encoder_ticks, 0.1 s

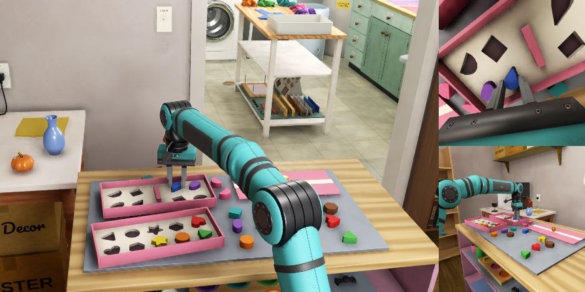R joints -26 27 67 0 85 31, 840 377 41, 0 0 -100, 9 100 0, 28. Base. Camera -559 338 852, 90 -5 -44, -4 -100 4
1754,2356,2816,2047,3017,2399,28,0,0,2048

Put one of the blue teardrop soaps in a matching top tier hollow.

1754,2357,2815,2047,3018,2399,43,0,0,2048
